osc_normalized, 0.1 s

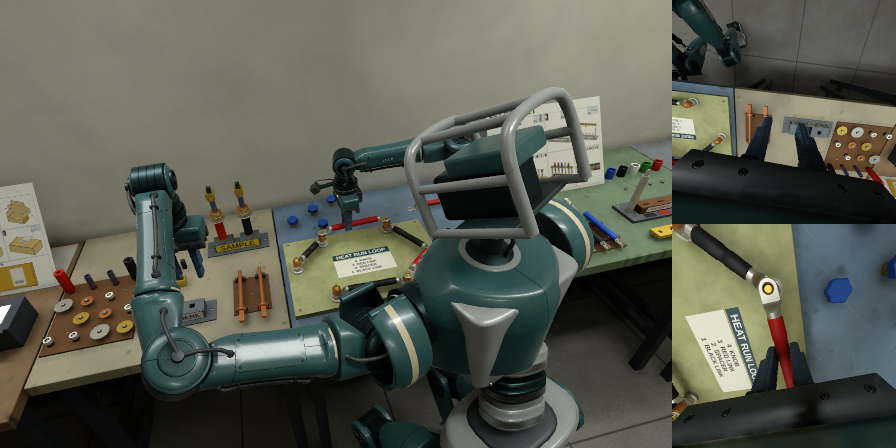R 523 -16 78, 0 0 -100, 96 -28 0, 18. L 371 449 267, 0 -1 -100, 43 90 -1, 33. Base. Camera -287 474 822, 69 -38 -62, -52 -85 -6

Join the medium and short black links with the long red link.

[0.000, -0.003, -0.015, 0.000, 0.000, 0.000, 0.84, 0.000, 0.000, 0.000, 0.000, 0.000, 0.000, 0.40, 0.000, 0.000, 0.000]
